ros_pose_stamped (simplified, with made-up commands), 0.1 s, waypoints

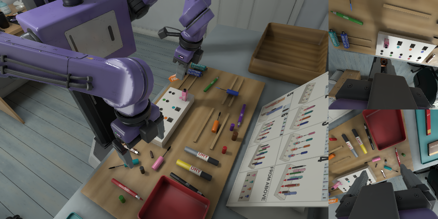R 539 -175 188, 0 0 -100, 0 -100 0, 94. L 416 124 166, -22 -4 -97, 20 -98 0, 17. Base. Camera 773 -312 610, -49 46 -74, 74 67 -7
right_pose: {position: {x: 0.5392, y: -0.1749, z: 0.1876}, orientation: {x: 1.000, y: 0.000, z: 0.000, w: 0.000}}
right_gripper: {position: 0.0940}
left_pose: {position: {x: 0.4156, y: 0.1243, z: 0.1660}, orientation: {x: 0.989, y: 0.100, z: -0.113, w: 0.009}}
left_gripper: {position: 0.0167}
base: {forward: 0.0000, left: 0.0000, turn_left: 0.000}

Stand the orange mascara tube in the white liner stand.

right_pose: {position: {x: 0.5391, y: -0.1752, z: 0.1876}, orientation: {x: 1.000, y: -0.001, z: 0.000, w: 0.000}}
left_pose: {position: {x: 0.4268, y: 0.0844, z: 0.1710}, orientation: {x: 0.994, y: 0.100, z: 0.044, w: 0.001}}
left_gripper: {position: 0.0000}
base: {forward: 0.0001, left: 0.0000, turn_left: 0.000}
